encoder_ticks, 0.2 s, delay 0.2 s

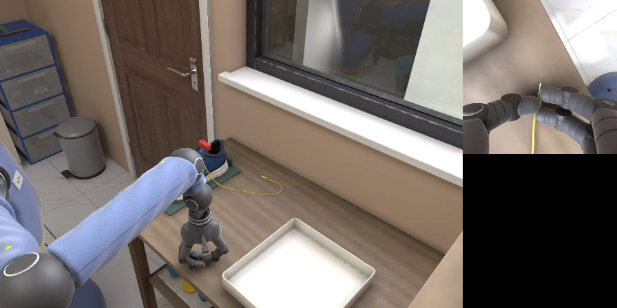R joints 143 67 -138 116 -84 18 -33, 607 -521 9, 0 1 -100, -96 27 1, 0, tips 0 -11 159, 15 9 160, -15 5 160. Torso joints 398. Base. Camera 374 -1257 961, 33 74 -59, 91 -42 -2
3674,2813,477,3368,1095,2248,1676,0,0,-11,159,15,9,160,-15,5,160,398,0,0,2048

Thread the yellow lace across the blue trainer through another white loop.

3686,2817,458,3365,1095,2243,1665,0,0,1,151,15,-1,154,-15,-4,154,398,0,0,2048
